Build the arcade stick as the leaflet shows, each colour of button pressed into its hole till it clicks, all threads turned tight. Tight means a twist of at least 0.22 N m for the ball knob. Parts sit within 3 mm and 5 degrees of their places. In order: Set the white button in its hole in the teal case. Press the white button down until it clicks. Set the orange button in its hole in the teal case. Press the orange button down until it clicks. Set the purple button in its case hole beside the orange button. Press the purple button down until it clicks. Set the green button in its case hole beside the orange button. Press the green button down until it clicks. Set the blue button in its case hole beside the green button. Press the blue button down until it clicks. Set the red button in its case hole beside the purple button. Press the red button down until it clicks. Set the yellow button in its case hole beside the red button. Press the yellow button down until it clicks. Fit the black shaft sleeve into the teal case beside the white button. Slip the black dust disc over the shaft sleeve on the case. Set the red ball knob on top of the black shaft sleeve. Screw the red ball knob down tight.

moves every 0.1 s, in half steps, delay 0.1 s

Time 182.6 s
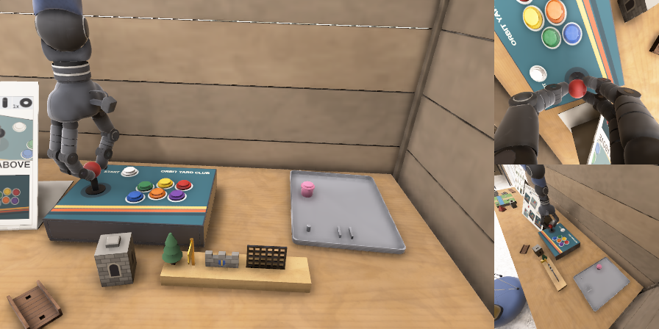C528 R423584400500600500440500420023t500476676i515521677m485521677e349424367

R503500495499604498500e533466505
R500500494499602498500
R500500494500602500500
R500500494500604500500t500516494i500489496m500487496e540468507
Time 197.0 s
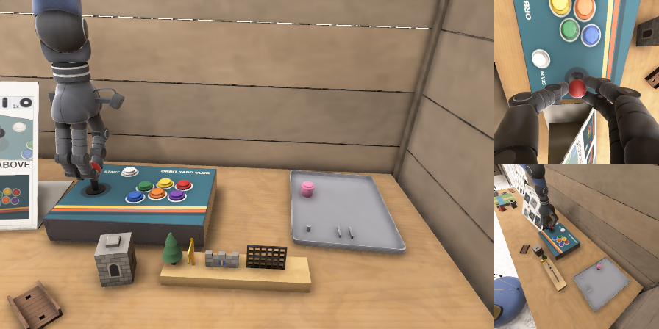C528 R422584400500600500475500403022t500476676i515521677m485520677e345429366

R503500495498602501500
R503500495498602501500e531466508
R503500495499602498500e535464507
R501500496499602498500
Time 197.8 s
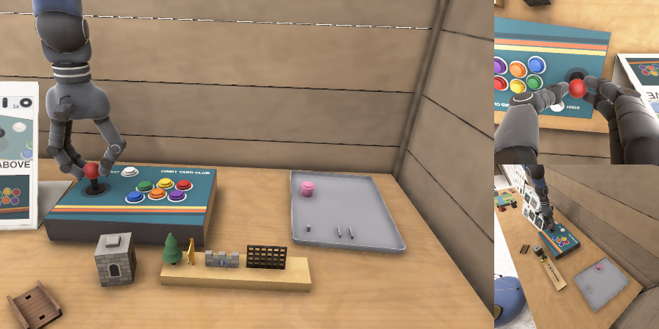C528 R423584400500600500401500513023t500476676i515521677m485521678e358415368

R501500496500546500500
hold
R501500496
hold
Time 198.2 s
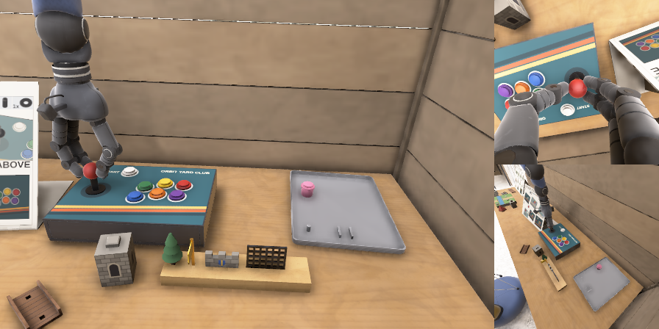C528 R423584400500600500405500531023t500476676i515521677m485521678e361412368

Rt500519493i500486495m500483495
Rt500508497i500494498m500493498
Rt500499500i500501500m500501500
Rt500498500i500502500m500501500
Rt500497500i500503500m500502500
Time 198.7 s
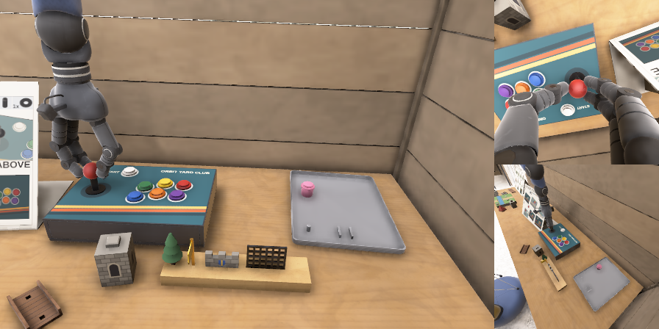C528 R423584400500600500405500532027t500474676i515523678m485524678e361412368

Rt500496500i500504500m500503500
Rt500490500i500512500m500511499
Ri500514500m500513499
Ri500509500m500508500
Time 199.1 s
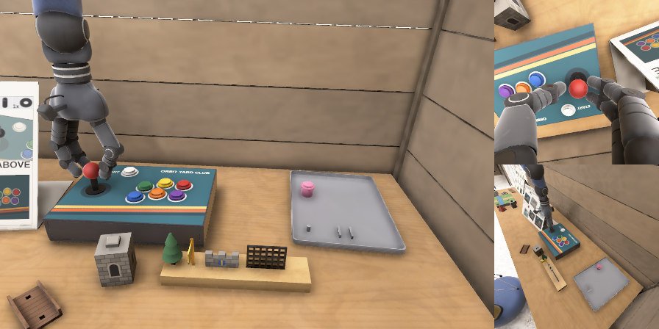C528 R423584400500600500405500532045t500466676i515533678m485533678e361412369

Ri500503500
Ri500499500
Rm500499500
R499498498t500499501
R499478498
R499454496t500496500i500503500m500503500
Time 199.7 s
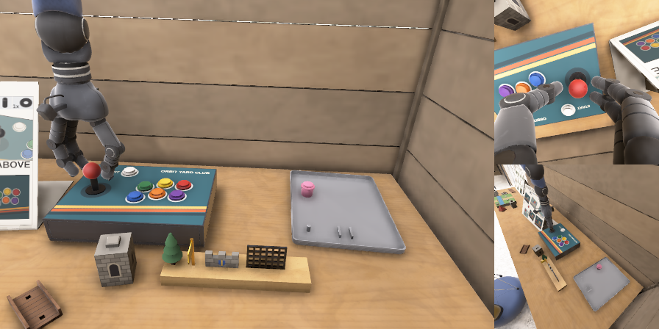C528 R423583400500600500405500532050t500463677i515536678m485536678e361411368

R499430496t500489500i500512500m500511500
R499416496t500481500i500520500m500519500
R499410498t500476500i500525500m500525500
R501412498t500477500i500526500m500527500e503434460
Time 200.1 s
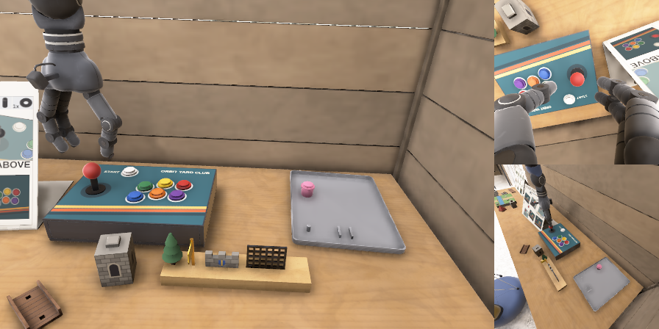C528 R423566400500600501405500532087t500444677i515554678m485554678e359398360

R501426498t500475500i500526500m500527500
R501442496t500473500i500527500m500527500
R499466496t500479500i500515501m500515501
R499486498t500492500i500510499m500509499
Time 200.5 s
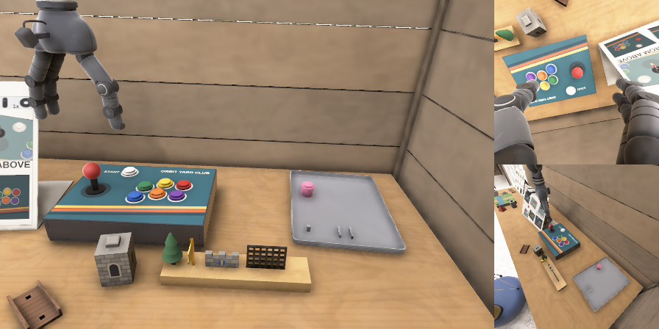C528 R423553400500600501405500532152t500411677i515587679m485588679e359389353

Rt500495499
R499500498t500498499
Ri500501500
Rm500501500
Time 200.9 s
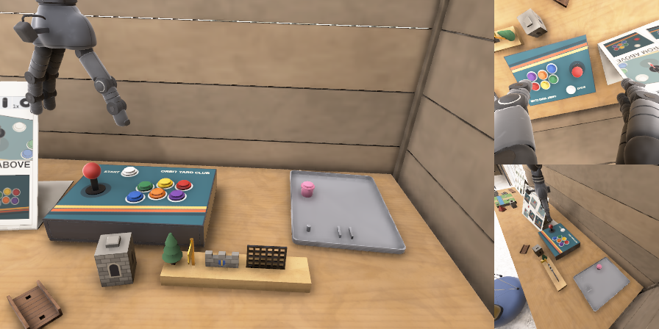C528 R423553400500600500405500532152t500408676i515591678m485590678e359388353

hold
hold
hold
hold
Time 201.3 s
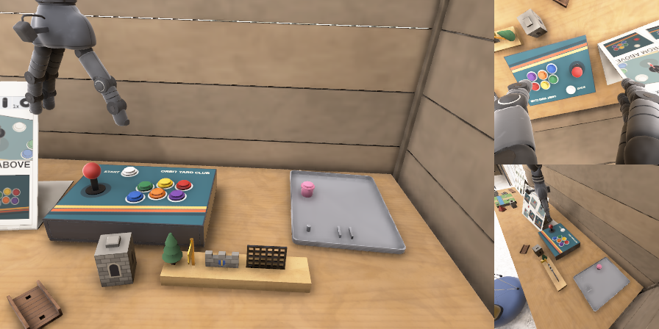C528 R423553400500600500405500532152t500408676i515591678m485591678e359389353

hold
hold
hold
hold
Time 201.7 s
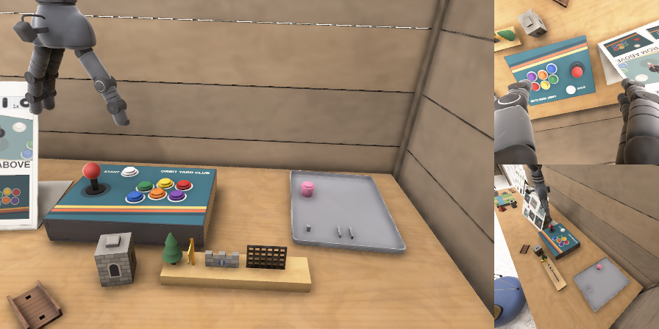C528 R423553400500600500405500532152t500408676i515591678m485591678e359389353

done
